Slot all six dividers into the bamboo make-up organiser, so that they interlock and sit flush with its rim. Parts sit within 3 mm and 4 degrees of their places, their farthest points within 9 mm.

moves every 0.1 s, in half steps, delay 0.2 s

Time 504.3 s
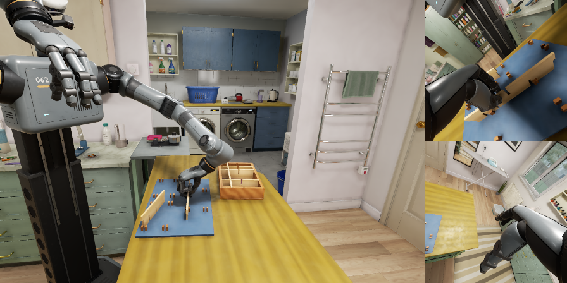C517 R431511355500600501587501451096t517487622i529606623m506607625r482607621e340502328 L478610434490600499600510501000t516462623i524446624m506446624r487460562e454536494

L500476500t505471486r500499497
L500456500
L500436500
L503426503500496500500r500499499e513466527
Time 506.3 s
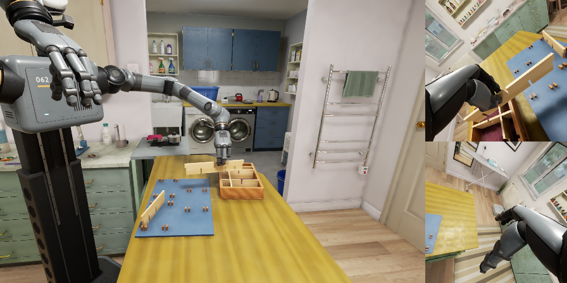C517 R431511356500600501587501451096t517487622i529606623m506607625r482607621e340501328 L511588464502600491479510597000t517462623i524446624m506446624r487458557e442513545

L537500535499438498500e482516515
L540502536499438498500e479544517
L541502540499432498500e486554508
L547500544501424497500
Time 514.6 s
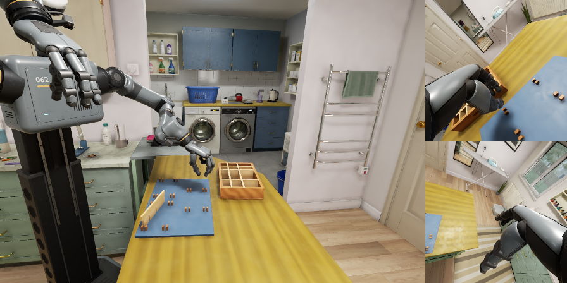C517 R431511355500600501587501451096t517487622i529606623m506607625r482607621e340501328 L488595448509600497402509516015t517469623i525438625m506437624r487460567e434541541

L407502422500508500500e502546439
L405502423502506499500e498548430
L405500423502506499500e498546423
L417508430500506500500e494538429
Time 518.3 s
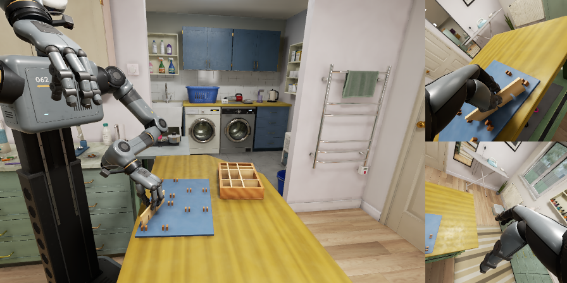C517 R431511355500600501587501451096t517487622i529606623m506607625r482607621e340501328 L447610414509600497404510527000t516462623i524446625m506446624r487460561e430563513

L502452499
L502436499
L504428500500504500500r500499499
L513430506500510500500
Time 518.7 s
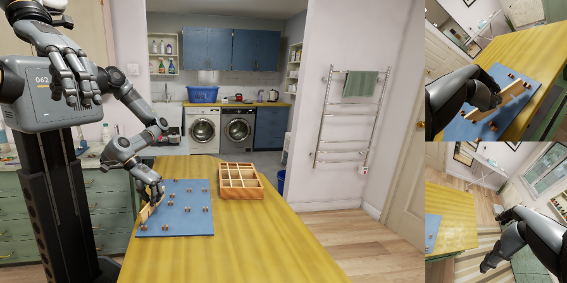C517 R431511355500600501587501451096t517487622i529606623m506607625r482607621e340501328 L447602414509600497404510527000t516462623i524446625m506446624r487459557e432561512

L537446513500528500500e533456541
L564466522500548500500
L588484532501566502500
L598496537501576502500
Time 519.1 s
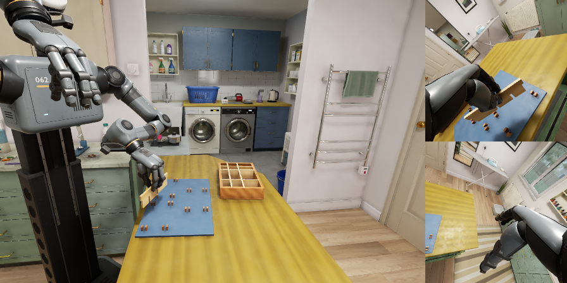C517 R431511355500600501587501451096t517487622i529606623m506607625r482607621e340502328 L450590415509600496407510536000t516462623i524446625m506446624r487458557e436557516

L605498543500580500500
L606498546498578501500e527374554
L593496545498562501500e528382528
L580494544497544499500e521404511
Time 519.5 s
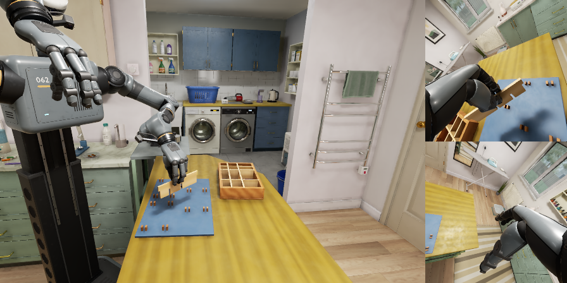C517 R432511356500600501587501451096t517487622i529606623m506607625r482607621e340502328 L470589422505600494439508579000t516462623i524446625m506446624r487458557e442536535

L569498546498536501500
L571498556498532501500e510446498
L573498566500530500500e504478499
L572500575500528500500e500500500
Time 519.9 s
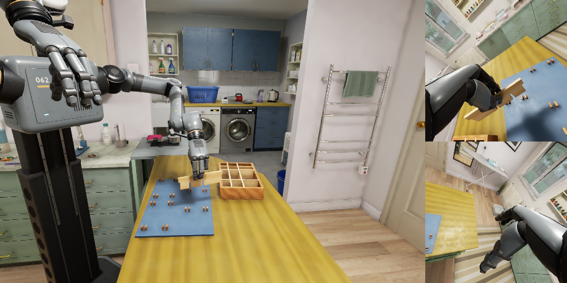C517 R431511355500600501587501451096t517487622i529606623m506607625r482607621e340501328 L490588433502600491476509597000t516462623i524446625m506446624r487458557e448512538

L571500584500526500500e501510497
L573498592501520502500e499512498
L571498594500514500500e502516495
L568500598500510500500e503514492
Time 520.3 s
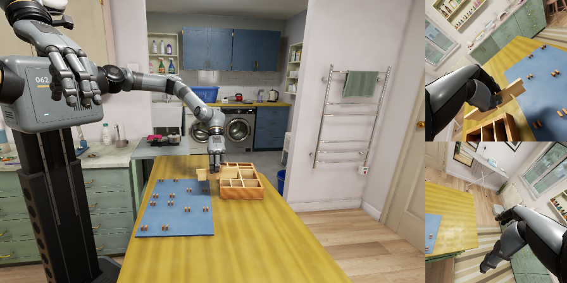C517 R431511356500600501587501451096t517487622i529606623m506607625r482607621e340501329 L504588447501600491492509599000t516462623i524446625m506446624r487458557e448512538

L569500600500510500500e510516481
L564506593502508499500
L553522576502506499500
L538532554502504499500
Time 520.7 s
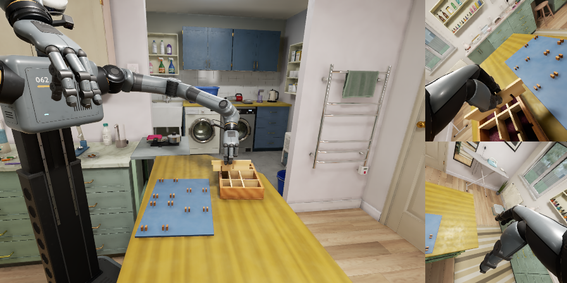C517 R431511356500600501587501451096t517487622i529606623m506607625r482607621e340501328 L521588471500599490502510599000t516462623i524446625m506446624r487458557e449517534

L519534527
L506526509
L501512502
hold
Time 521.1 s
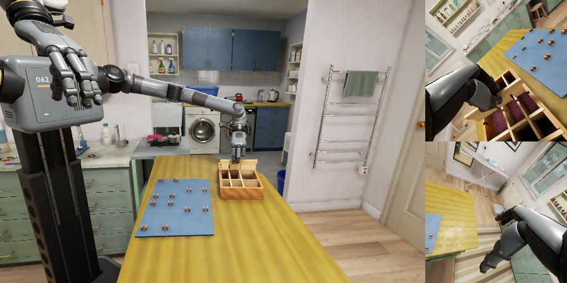C517 R432511356500600500587501451096t517487622i529606623m506607625r482607621e340501328 L528594480500600490505510599000t516462623i524446625m506446624r487458557e451521529

hold
hold
hold
L500504500499498503500
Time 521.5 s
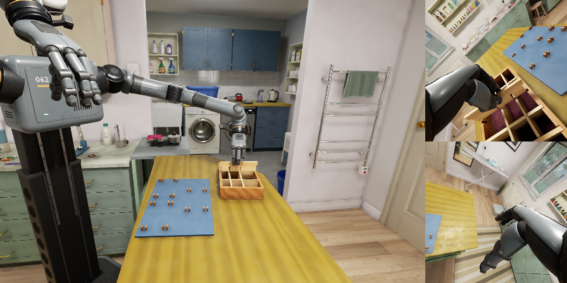C517 R431511356500600501587501451096t517487622i529606623m506607625r482607621e340501329 L528595480500600491505509599000t516462623i524446625m506446624r487458557e452522528

L500506500495498504500
L502508499495498504500
L502508499495498504500
L502508499t506472487i499518492m500513493r500499500
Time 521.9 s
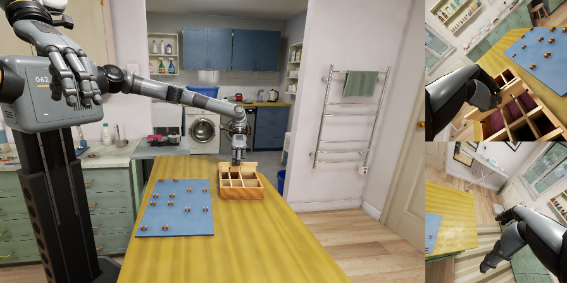C517 R431511356500600501587501451096t517487622i529606623m506607625r482607621e340501329 L528596480498599489504511599000t516462623i524446625m506446624r487458557e452523527

L500510500
L500510500
L498510501
L498514501500498496500
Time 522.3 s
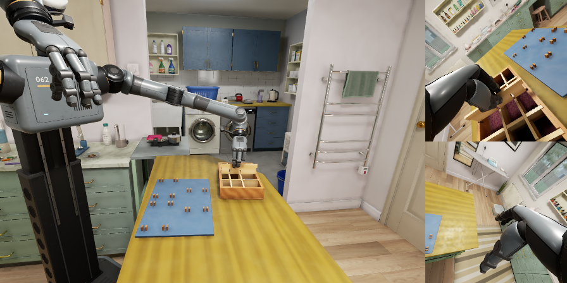C517 R431511355500600501587501451096t517487622i529606623m506607625r482607621e340501328 L529598480497599487502513599000t517462623i524446625m506446624r486457557e453525524

L498518501501498491500
L498518501
L498514501
L496512501499500498500
